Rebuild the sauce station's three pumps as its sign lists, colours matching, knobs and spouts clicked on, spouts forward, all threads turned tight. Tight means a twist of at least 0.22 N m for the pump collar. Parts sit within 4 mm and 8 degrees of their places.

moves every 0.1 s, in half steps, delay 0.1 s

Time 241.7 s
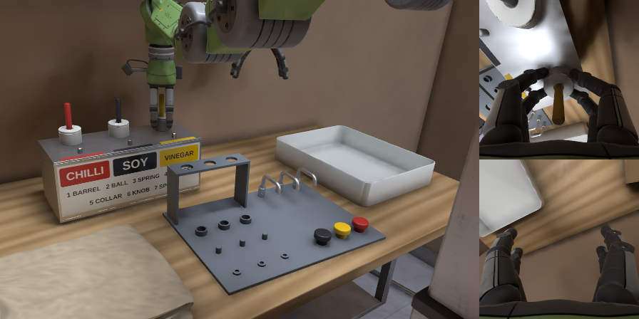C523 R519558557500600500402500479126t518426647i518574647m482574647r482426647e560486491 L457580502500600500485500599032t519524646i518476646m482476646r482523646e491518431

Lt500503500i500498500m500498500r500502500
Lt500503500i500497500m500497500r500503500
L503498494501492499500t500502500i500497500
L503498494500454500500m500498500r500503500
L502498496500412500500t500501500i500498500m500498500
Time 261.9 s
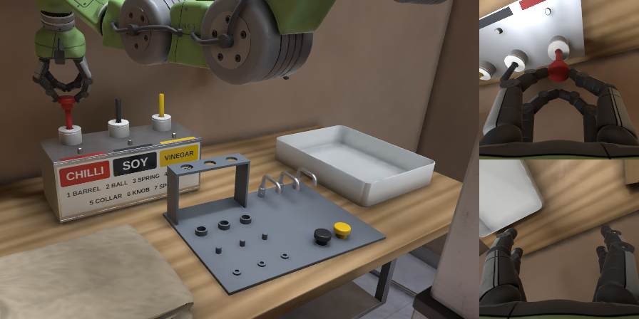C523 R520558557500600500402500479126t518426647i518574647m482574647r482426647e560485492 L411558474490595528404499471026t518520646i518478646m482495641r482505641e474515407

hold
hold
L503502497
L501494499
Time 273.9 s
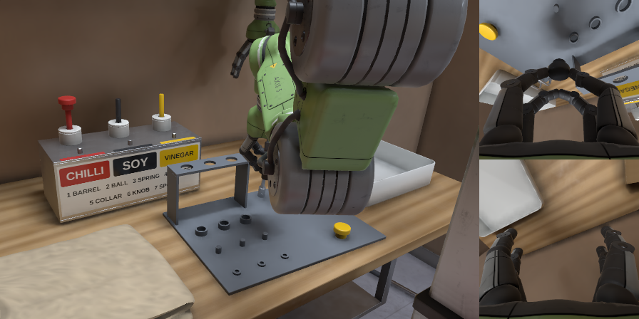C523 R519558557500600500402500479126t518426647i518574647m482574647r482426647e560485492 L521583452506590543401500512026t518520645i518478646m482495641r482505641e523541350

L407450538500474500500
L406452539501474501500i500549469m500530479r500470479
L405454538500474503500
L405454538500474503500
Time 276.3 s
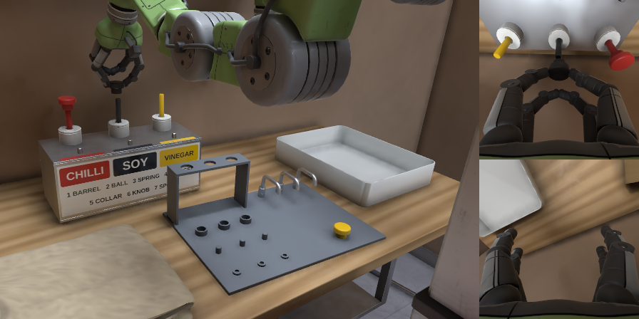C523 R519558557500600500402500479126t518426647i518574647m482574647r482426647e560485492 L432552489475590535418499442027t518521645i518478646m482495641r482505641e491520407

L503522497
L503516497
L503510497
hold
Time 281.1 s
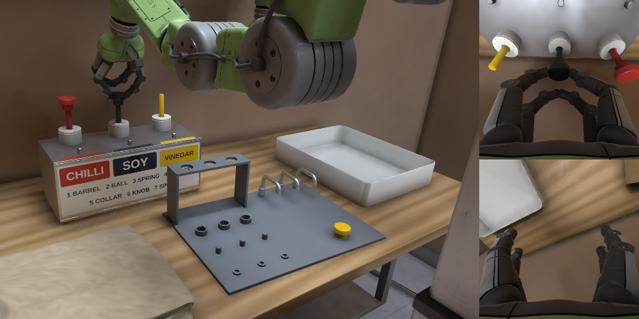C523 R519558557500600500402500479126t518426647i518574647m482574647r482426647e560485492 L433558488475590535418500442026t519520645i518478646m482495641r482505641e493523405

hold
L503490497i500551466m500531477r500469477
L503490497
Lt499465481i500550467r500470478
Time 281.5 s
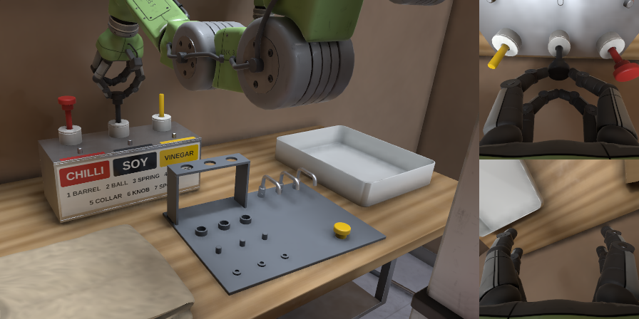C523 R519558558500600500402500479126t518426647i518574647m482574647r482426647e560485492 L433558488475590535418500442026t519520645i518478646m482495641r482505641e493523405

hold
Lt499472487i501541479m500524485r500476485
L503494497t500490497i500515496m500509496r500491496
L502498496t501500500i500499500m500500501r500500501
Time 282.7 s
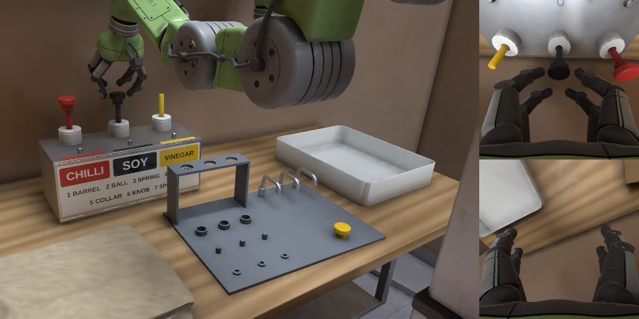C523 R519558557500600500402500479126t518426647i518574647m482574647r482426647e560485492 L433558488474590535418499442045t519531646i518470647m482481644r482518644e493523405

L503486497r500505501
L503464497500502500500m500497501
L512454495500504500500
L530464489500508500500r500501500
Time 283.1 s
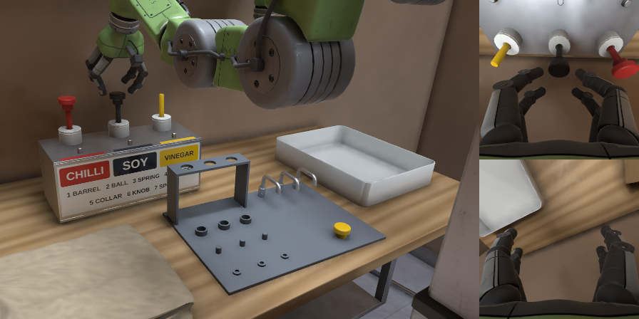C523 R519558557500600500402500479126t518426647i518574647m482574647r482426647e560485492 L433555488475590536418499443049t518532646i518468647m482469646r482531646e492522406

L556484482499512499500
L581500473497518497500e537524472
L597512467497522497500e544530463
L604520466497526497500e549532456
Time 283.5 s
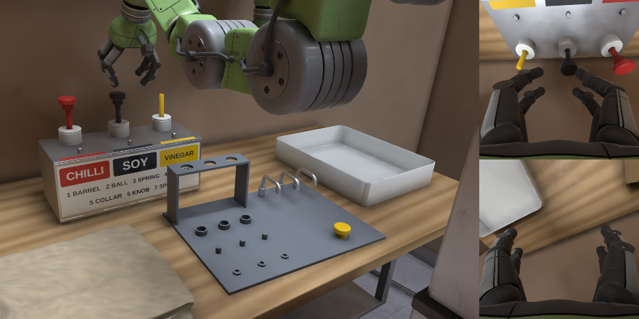C523 R519558557500600500402500479126t518426647i518574647m482574647r482426647e560485492 L443551485478590537414500450049t518532646i518468647m482468647r482532646e497523402

L607524466496528498500e548528454
L605530467496528498500e546526453
Re499500501 L605532467496530498500e542526454
L604534468497530497500
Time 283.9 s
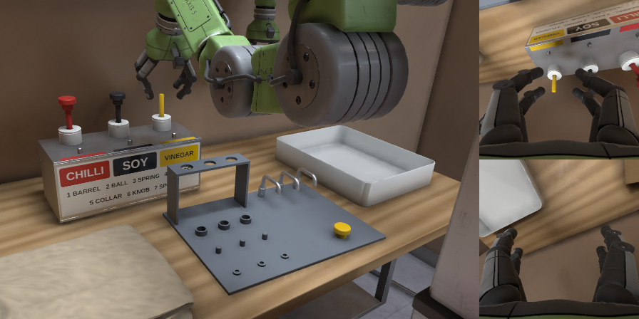C523 R519558557500600500402500479126t518426647i518574647m482574647r482426647e560485492 L465555478485591539406499467049t518532646i518468647m482468647r482532646e508529391

L604536466496530498500
L602536467494532497500
L604538466494532497500
L602540467496532498500
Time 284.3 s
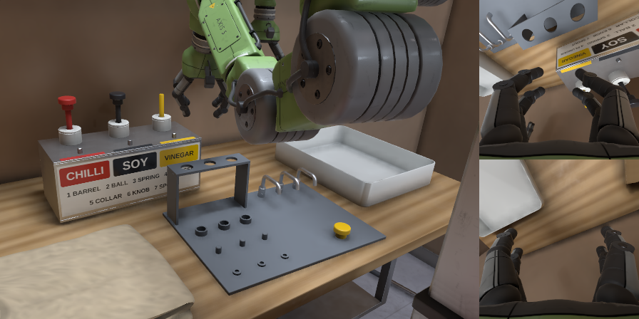C523 R519558557500600500402500479126t518426647i518574647m482574647r482426647e560485492 L486562472494592539401499488049t518532646i518468647m482468647r482532646e516534381

L601542465496532498500
L602542467496532498500
L601540465496532498500
L601542465496532498500
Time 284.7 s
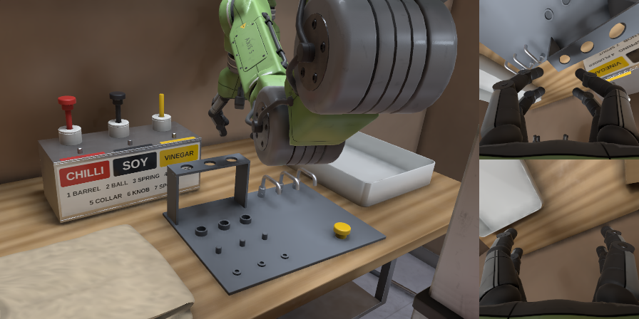C523 R519558557500600500402500479126t518426647i518574647m482574647r482426647e560485492 L507571465503593536401499510049t518532646i518468647m482468647r482532646e521537371

L599544467496532498500
L598546468497532500500
L597546467497530500500
L597548464497528500500
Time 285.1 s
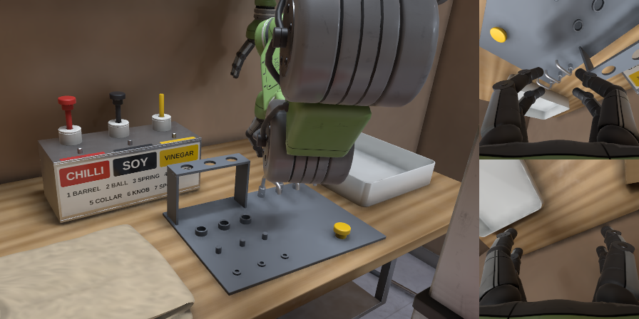C523 R519558557500600500402500479126t518426647i518574647m482574647r482426647e560485492 L528580458510594532405499532049t518532646i518468647m482468647r482532646e522540363

L597548467497528500500
L595550468497528500500
L592554468497526500500
L588558469497526500500
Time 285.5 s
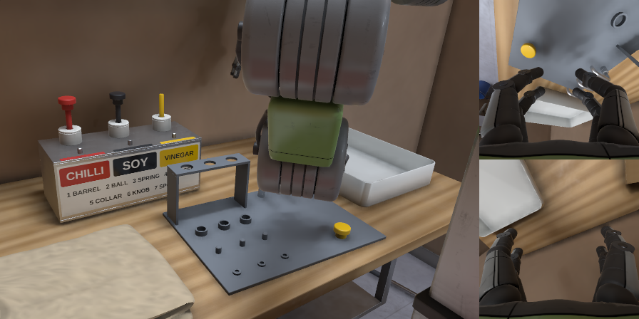C523 R519558557500600500402500479126t518426647i518574647m482574647r482426647e560485492 L548590452515595527414499551049t518532646i518468647m482468647r482532646e521542360

L574558474497522500500
L553554481499516499500
L530538489499510499500
L513518494
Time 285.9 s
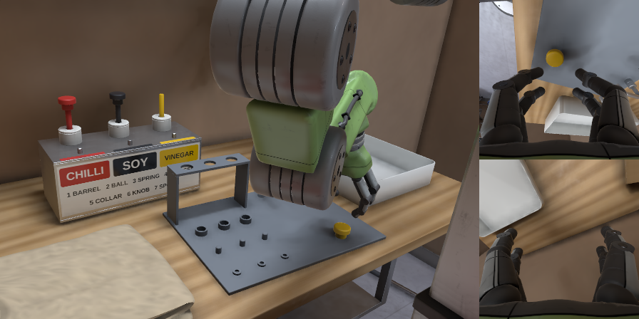C523 R519558557500600500402500479126t518426647i518574647m482574647r482426647e560485492 L564602446518596523423499563049t518532646i518468647m482468647r482532646e520545362

hold
hold
hold
hold
L500516497e500490500
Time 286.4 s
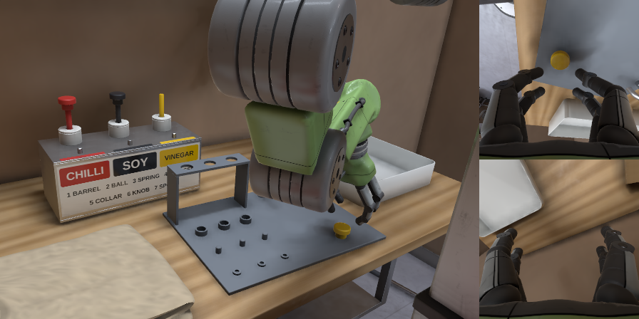C523 R519558557500600500402500479126t518426647i518574647m482574647r482426647e560485492 L565605446519596522424500565049t518532646i518468647m482468647r482532646e520545362

Re499494501 L499532499t500498500i500503500m500503500r500498500e500496500
L499538499t500492500i500508500m500509500r500492500
L500534497t500489500i500512500m500513500r500488500
L500520497t500489500i500512500m500512500r500488500
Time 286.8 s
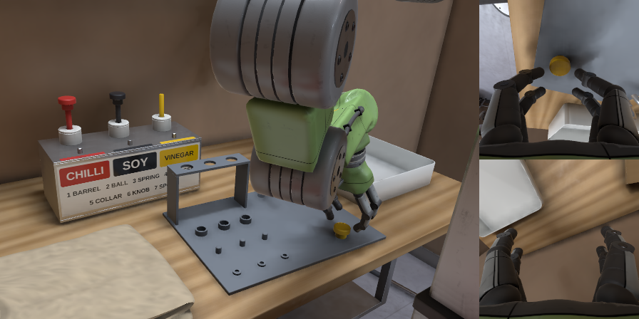C523 R519558557500600500402500479126t518426647i518574647m482574647r482426647e560484492 L565609446519596522424500565046t518531646i518469647m482469647r482531646e520545362

Lt500498500i500504500m500504499r500497500
L500500497t500494498i500511496m500509496r500492497
Lt500487495i500520492m500517492r500484493
Lt500483493i500524490m500520491r500480491
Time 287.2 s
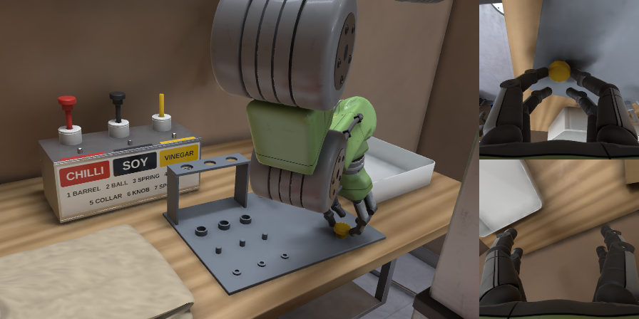C523 R519558557500600500402500479126t518426647i518574647m482574647r482426647e560484492 L565612446519596522424500565031t518523647i518477647m482481646r482520646e520546362

Li500522491m500514494r500486494
Lt500481494i500525491m500509497r500491497
hold
Li500525490
hold
L501496499t501479491i500531486m500513493r500487493
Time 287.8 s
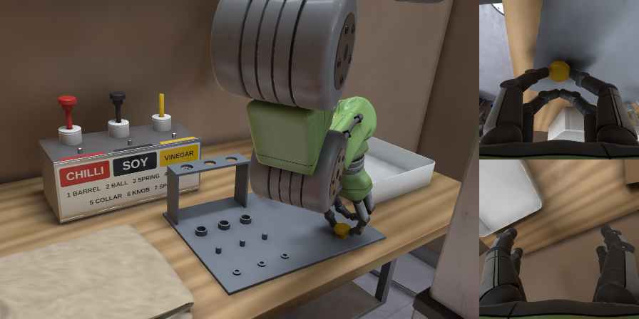C523 R519558557500600500402500479126t518426647i518574647m482574647r482426647e560484492 L565612446519596522424500565028t518521646i518478646m482495641r482507641e520546362

L500476500t501470485i500543476m500524485r500476485
L496454501t500469484i500544475m500525484r500475484
L481442509501494501500t500468484i500545474m500526483r500473483
L464440517500486500500m500525484r500474484
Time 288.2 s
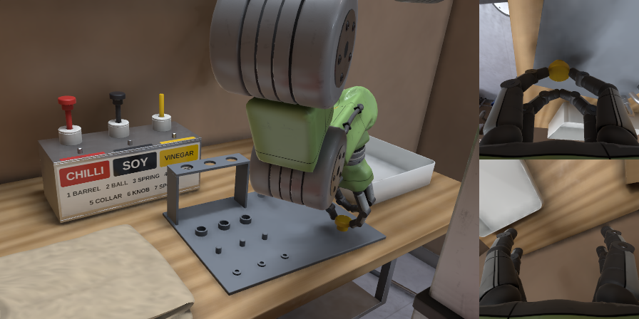C523 R519558557500600500402500479126t518426647i518574647m482574647r482426647e559484492 L564606446519596522424500565027t519521646i518478646m482496641r482506641e520545362

L446436530500482500500
L432436538500478500500t500469485i500544476m500524485
L423438543500476500500
L418442544500474500500t499470485i500543476m500523485r500476485
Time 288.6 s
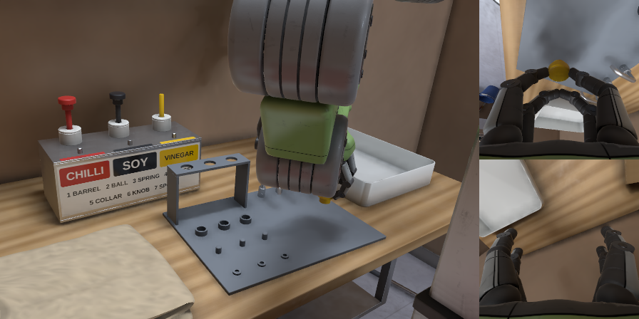C523 R519558557500600500402500479126t518426647i518574647m482574647r482426647e560484492 L554595452517595525417500555027t519521646i518478646m482496641r482506641e521542363

L417444545500474503500
L417446545500472503500t500471486i500542477m500523486r500477486
L414448545501472501500
L414448545501472501500
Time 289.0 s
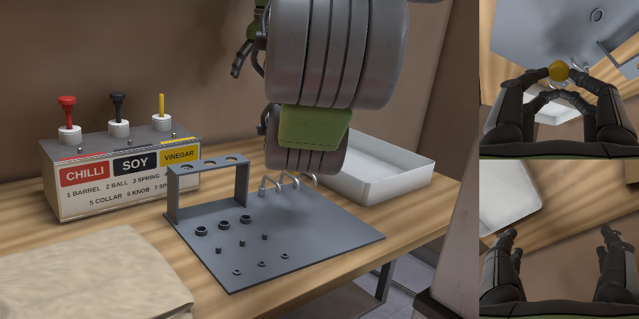C523 R519558557500600500402500479126t518426647i518574647m482574647r482426647e560484492 L537583462512596527408500538027t518520646i518478646m482496641r482506641e522538369

L414450545500470500500
L414452545499470501500
L413452547500470503500i501541478m500522486
L413452547501470501500
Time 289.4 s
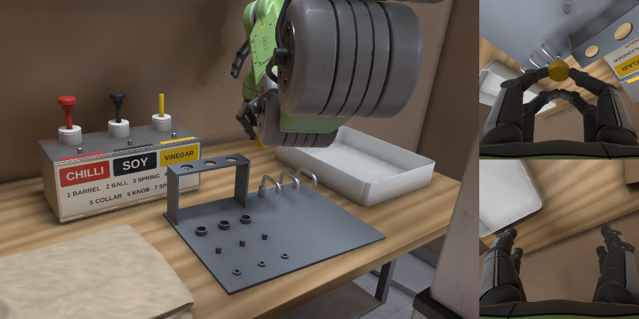C523 R519558557500600500402500479126t518426647i518574647m482574647r482426647e560484492 L516572473505596529401501516027t519520646i518478646m482496641r482506641e521534380

L411454545501470501500
L411454545501470501500
L411456545501472501500
L411458545501472501500t500472487m500522487r500478487
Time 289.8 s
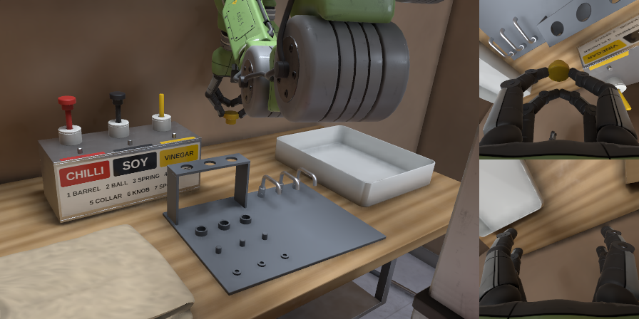C523 R519558557500600500402500479126t518426647i518574647m482574647r482426647e560484492 L497563483499596529400501494027t519520646i518478646m482496641r482506641e516528392

L410460546501472501500
L410462546501472501500
L408464548501474501500
L408468548501474501500
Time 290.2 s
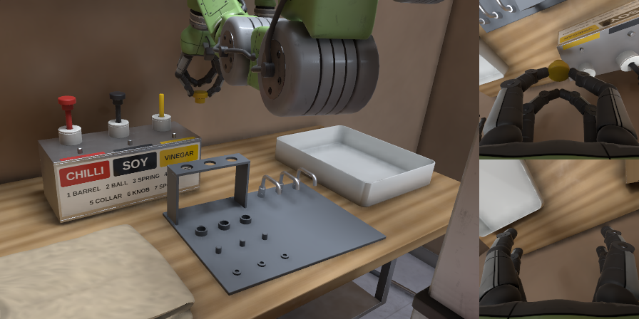C523 R519558557500600500402500479126t518426647i518574647m482574647r482426647e560484492 L480556492494596529403501477027t519520646i518478646m482496641r482506641e508520405

L410474546501476501500
L417482543501480501500i501541479m500521487
L436498534501484501500i501541479
L459514521501488501500i501541479
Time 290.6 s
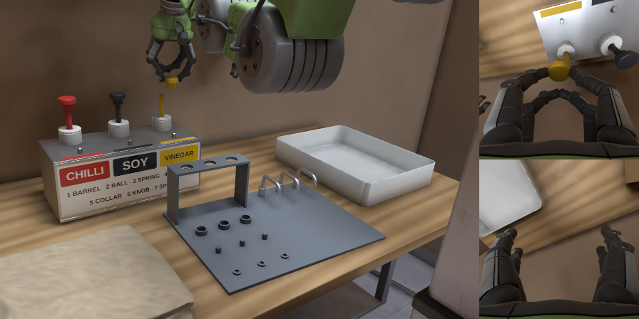C523 R519558558500600500402500479126t518426647i518574647m482574647r482426647e560484492 L459550503489596527408501460027t519520646i518478646m482496641r482506642e499511417

L483514508i501541479
Li501541479
Li501541479
Li501540479
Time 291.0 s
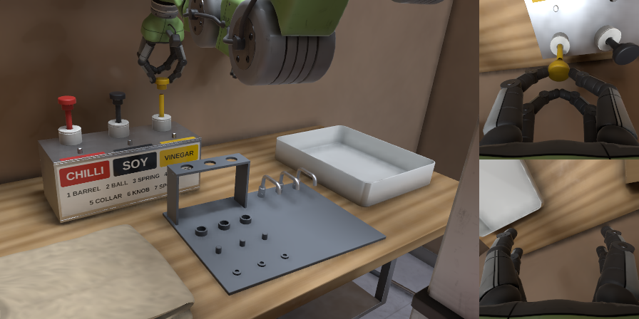C523 R519558558500600500402500479126t518426647i518574647m482574647r482426647e560484492 L455552506488596526410500456027t519520646i518478646m482496641r482506642e496510420

Li502540479
Lt499473487i502541479
L501502499i502541479
Li502541479
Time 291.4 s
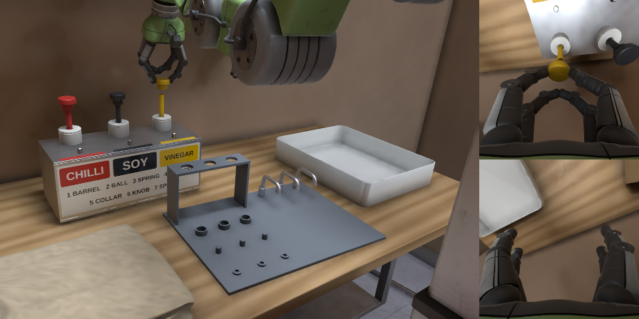C523 R519558557500600500402500479126t518426647i518574647m482574647r482426647e560484492 L456552505487596526410500456027t519520646i518478646m482496641r482506642e496510420

Lt500472487i502541479
Li502541479
Li502541479
Li502541478
L499504496i502541479
L497514494i502541479
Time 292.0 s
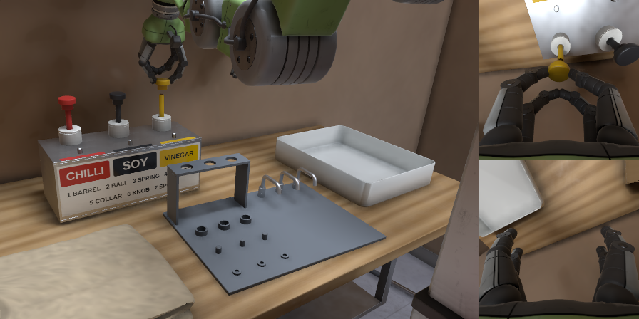C523 R519558557500600500402500479126t518426647i518574647m482574647r482426647e560484492 L456553506487596527410500456027t518520646i518478646m482496641r482506642e496510420

L497520494i501541479
L500520494i501541479
L502512496i501541479
Li501541479
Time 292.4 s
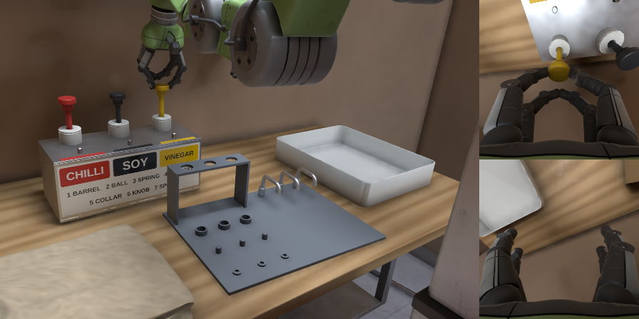C523 R519558558500600500402500479126t518426647i518574647m482574647r482426647e560484492 L455556505487596526410500456027t518520646i518478646m482496641r482506642e496512420

Li501541479
Lt501473487i501541479
Li501541479
hold
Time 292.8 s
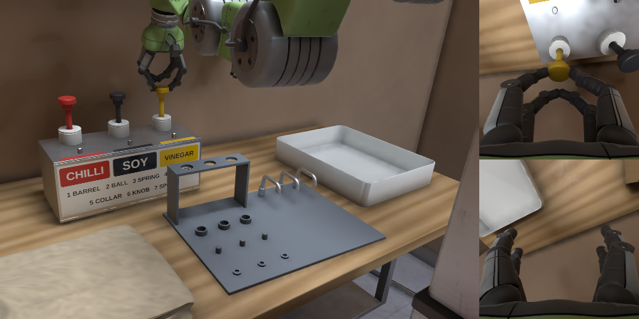C523 R519558557500600500402500479126t518426647i518574647m482574647r482426647e560484492 L455557505487596527410500456027t518520646i518478646m482496641r482506642e496512419

Lt500472487i501541479
Li501541478
L500496497i501541478
Li501541479
Li501541479
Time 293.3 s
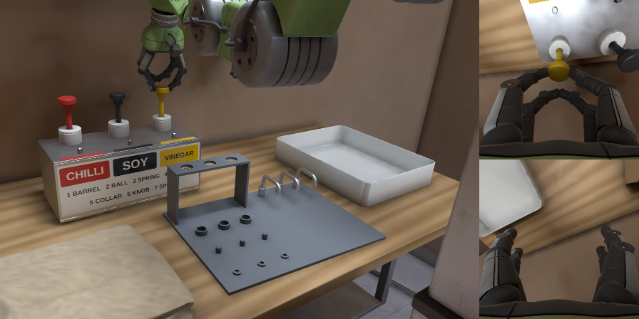C523 R519558557500600500402500479126t518426647i518574647m482574647r482426647e560484492 L455557505487596527410500456027t518520646i518478646m482496641r482506642e496512419

Li501541479
L502500496i501540479
L502512496i502540479
L500524497i502541479
L500530497i502541479
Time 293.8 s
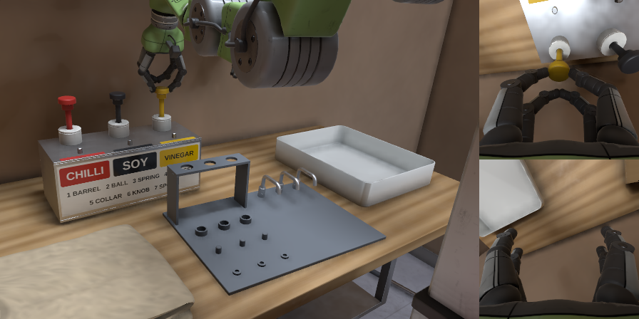C523 R519558557500600500402500479126t518426647i518574647m482574647r482426647e560484492 L455558505487596527410500456027t518520646i518478646m482496641r482506642e496513419

L502536496i502541479
L502542496
L500546497
L500548497t500471486i500542477m500523485r500476485
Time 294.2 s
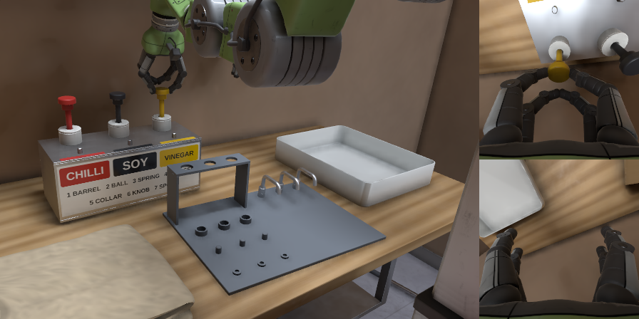C523 R520558556500600500402500479126t518426647i518574647m482574647r482426647e559484492 L455559505487595528410500456027t518520646i518478646m482496641r482506642e496513419

L500542497t500470485i500543476m500524484r500475484
L500528494t501469485i500545476m500525483r500474483
L500514494t501466482i500548472m500528479r500471479
L502512496t501464481i500549469m500530477r500469477
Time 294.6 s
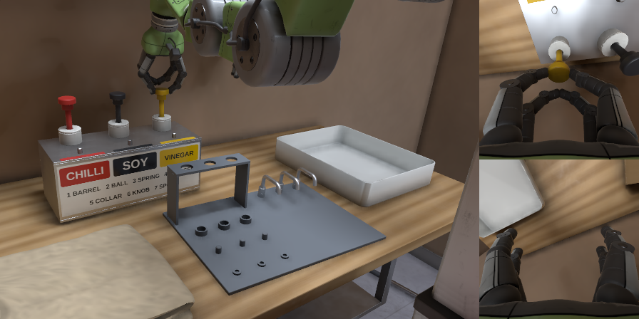C523 R520558557500600500402500479126t518426647i518574647m482574647r482426647e559484492 L455559505487595527410500456027t518520645i518478645m482496641r482506641e496513420

L502512496t500465481m500530478
Lr500469478
hold
L502510496
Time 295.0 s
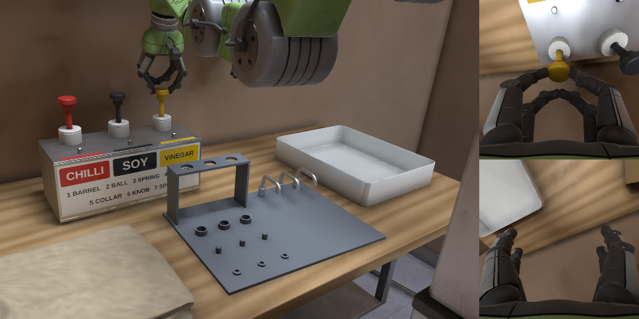C523 R519558557500600500402500479126t518426647i518574647m482574647r482426647e560484492 L455559505487596527410500456026t518520645i518478646m482496641r482506641e496513420

L500502497
L500494497
L500490497
L500488497
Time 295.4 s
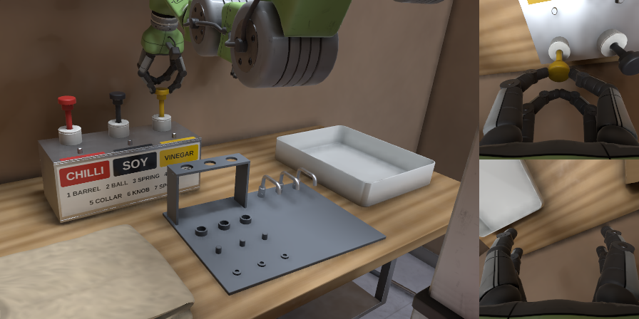C523 R519558558500600500402500479126t518426647i518574647m482574647r482426647e560484492 L455559505488596526410500456026t518520645i518478646m482496641r482506641e496513419

L502488496t500465482i500549470m500529479r500470479
hold
hold
Lt500467483i500548471m500527481r500471481
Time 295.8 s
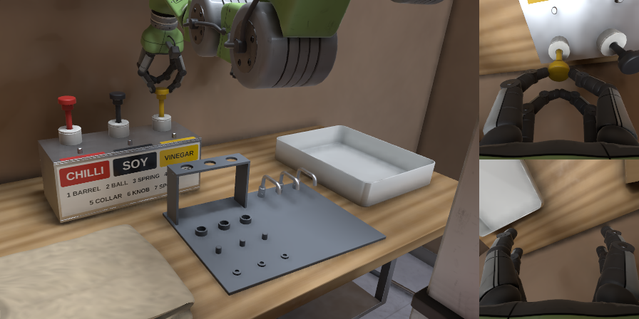C523 R519558558500600500402500479126t518426647i518574647m482574647r482426647e560484492 L455558505487596526410500456026t518520646i518478646m482496641r482506641e496513419

Lt500475488i500538481m500521487r500478487
L502494496t500491497i500514496m500508496r500492496
L502498496t500501500i500499500m500500501r500500501
Lt500501500m500499500r500501500
L502500496t500501500i500499500m500499500r500501500
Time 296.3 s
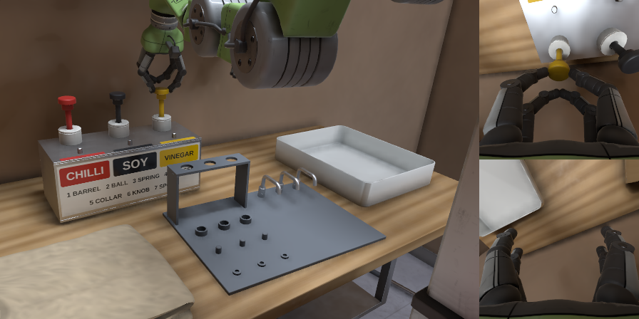C523 R519558558500600500402500479126t518426647i518574647m482574647r482426647e560484492 L455558505487595527410500456029t518521646i518476647m482495642r482507642e496513419

Lt500502499i500499499m500499499r500501499
Lt500505500i500495500m500492501r500508501
Lt500511500i500490499m500479503r500518503
Lt500509501i500492500m500478504r500519504
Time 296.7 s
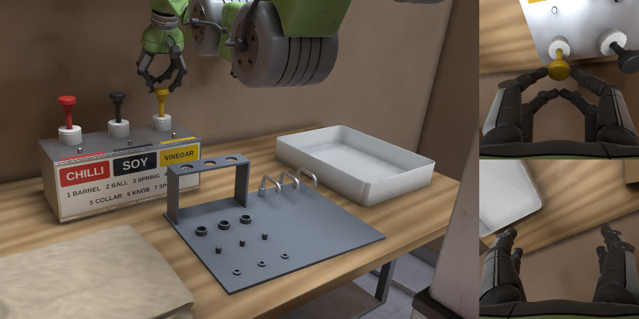C523 R519558557500600500402500479126t518426647i518574647m482574647r482426647e560484492 L455558505487596527410500456034t518524646i518474647m482492642r482510642e496513419

Lt500504500i500497500m500483503r500515503
Lm500491502r500509501
Lm500495501
L502486496r500503500
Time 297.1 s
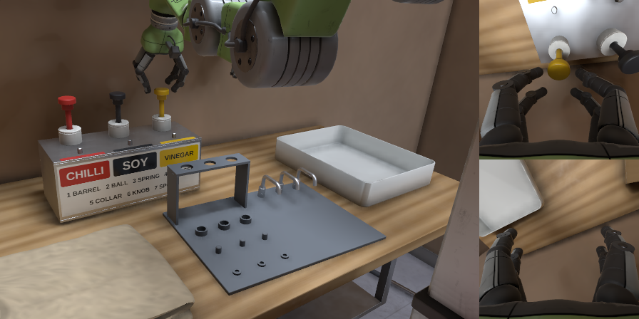C523 R519558558500600500402500479126t518426647i518574647m482574647r482426647e560484492 L455558505487596527410500456049t518532647i518467647m482472646r482528646e496513419

L503464497
L511454498501498501500t500495500i500506500m500506500r500495500
L527462494504496502500t500489500i500511500m500511500r500489500
L553482493504494502500t500489500i500512500m500511500r500489500
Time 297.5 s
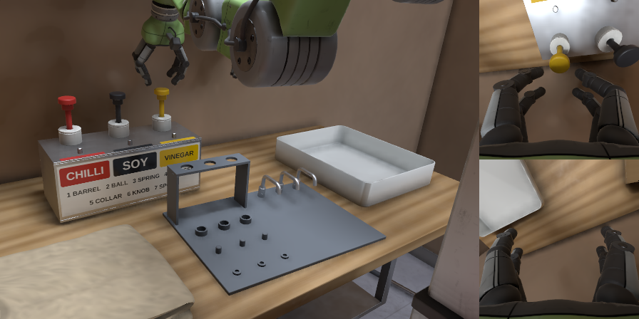C523 R519558557500600500402500479126t518426647i518574647m482574647r482426647e560484492 L455554505487595527410500456048t518532646i518468647m482469646r482531646e496510419

L578498491506492503500t500490497i500516495m500515496r500485496
L595514492507490502500t500499500i500502500m500501500r500500501
L604526490508488503500t500497500i500506499m500505499r500495499
L607534490510488505500t500483494i500523490m500523490r500477490
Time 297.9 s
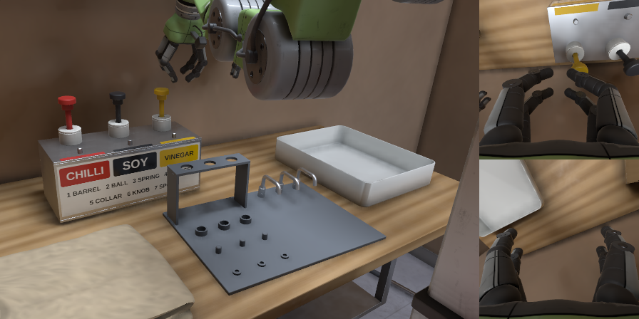C523 R519558557500600500402500479126t518426647i518574647m482574647r482426647e560484492 L470552504484594530413501451019t518519645i518484644m482484644r482517644e505515414

L605538491510488505500t500500501i500498501m500499501r500501501
L602540491510486505500m500493503
L602544491510486505500
L602546491510486505500
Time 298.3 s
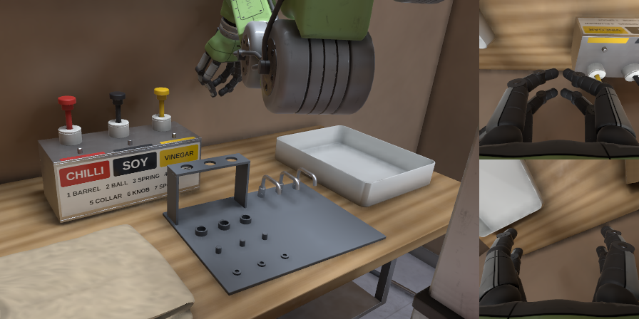C523 R519558557500600500402500479126t518426647i518574647m482574647r482426647e560484492 L492559503477591535418501443013t518516645i518487645m482487645r482514645e516523407

L600548491510486505500
L598550489508486506500
L598554489508486506500
L597556491510488508500
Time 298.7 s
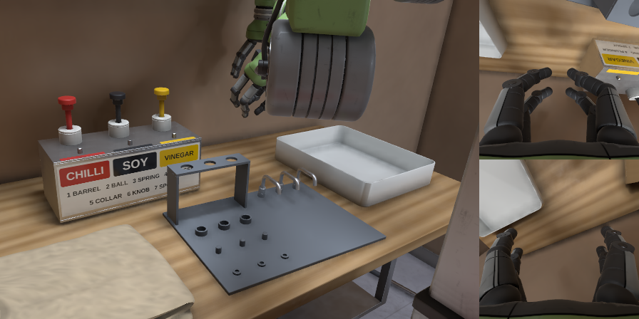C523 R519558557500600500402500479126t518426647i518574647m482574647r482426647e560484492 L513569501469587538424502435023t518520647i518481646m482481647r482520647e525528402

L594558491510488508500
L590562492508488506500
L584566492507488505500
L568564492507492505500
